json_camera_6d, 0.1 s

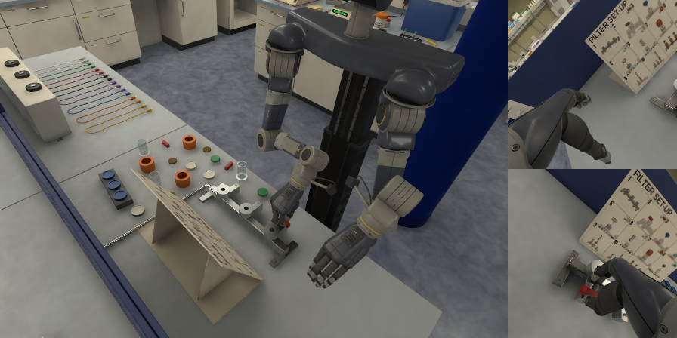R 101 175 1031, -5 73 68, -75 43 -51, 9, tips 15 32 124, 24 55 125, 6 57 125, -10 43 56, -22 42 51. L 190 232 758, -4 73 68, 88 -30 38, 96, tips 15 12 123, 21 -106 124, 4 -106 125, -13 -107 122, -28 -104 102. Base. Camera 895, 4 -73 -68
{"right": {"position": [0.101, 0.175, 1.031], "rotation": [0.661, 0.536, -0.525, -0.749, 0.429, -0.505], "gripper": 0.009, "thumb": [0.015, 0.032, 0.124], "index": [0.024, 0.055, 0.125], "middle": [0.006, 0.057, 0.125], "ring": [-0.010, 0.043, 0.056], "little": [-0.022, 0.042, 0.051]}, "left": {"position": [0.190, 0.232, 0.758], "rotation": [-0.480, -0.616, 0.625, 0.876, -0.301, 0.376], "gripper": 0.096, "thumb": [0.015, 0.012, 0.123], "index": [0.021, -0.106, 0.124], "middle": [0.004, -0.106, 0.125], "ring": [-0.013, -0.107, 0.122], "little": [-0.028, -0.104, 0.102]}, "base": [0.000, 0.000, 0.000]}

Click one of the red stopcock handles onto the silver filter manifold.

{"right": {"position": [0.101, 0.175, 1.032], "rotation": [0.661, 0.536, -0.525, -0.749, 0.428, -0.506], "gripper": 0.000, "thumb": [0.016, 0.045, 0.120], "index": [0.023, 0.048, 0.122], "middle": [0.005, 0.051, 0.122], "ring": [-0.010, 0.043, 0.056], "little": [-0.022, 0.042, 0.051]}, "left": {"position": [0.190, 0.232, 0.758], "rotation": [-0.480, -0.615, 0.626, 0.876, -0.301, 0.376], "gripper": 0.096, "thumb": [0.015, 0.012, 0.123], "index": [0.021, -0.106, 0.124], "middle": [0.004, -0.106, 0.125], "ring": [-0.013, -0.107, 0.122], "little": [-0.028, -0.104, 0.102]}, "base": [0.000, 0.000, 0.000]}
